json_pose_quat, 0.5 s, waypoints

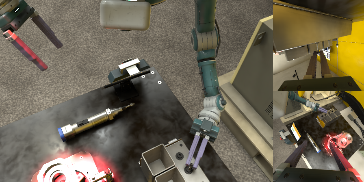R 338 -128 1072, 5 55 -83, 99 9 12, 80. L 404 299 813, 99 -14 -2, 14 99 0, 10. Camera 706 227 1553, -55 -18 -81, -31 95 0
{"right": {"position": [0.338, -0.128, 1.072], "rotation": [0.169, -0.634, -0.718, -0.232], "gripper": 0.080}, "left": {"position": [0.404, 0.299, 0.813], "rotation": [0.697, 0.050, 0.714, -0.050], "gripper": 0.010}}

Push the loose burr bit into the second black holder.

{"right": {"position": [0.337, -0.128, 1.072], "rotation": [0.169, -0.635, -0.718, -0.231]}, "left": {"position": [0.400, 0.298, 0.802], "rotation": [0.686, 0.049, 0.725, -0.050], "gripper": 0.000}}
